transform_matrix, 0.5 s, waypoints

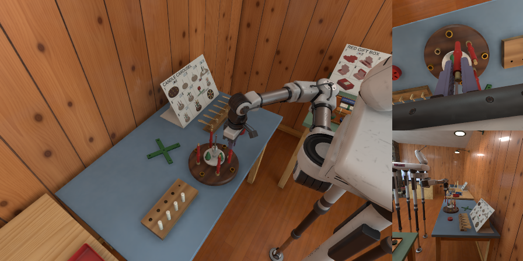R 549 -62 245, 0 1 -100, 0 100 1, 13. Base. Camera 311 548 990, 40 -57 -72, -82 -58 0
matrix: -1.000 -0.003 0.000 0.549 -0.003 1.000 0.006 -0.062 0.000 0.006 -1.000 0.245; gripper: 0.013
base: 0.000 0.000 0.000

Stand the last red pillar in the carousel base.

matrix: -1.000 -0.002 0.003 0.581 -0.002 1.000 0.001 -0.139 -0.003 0.001 -1.000 0.191; gripper: 0.000
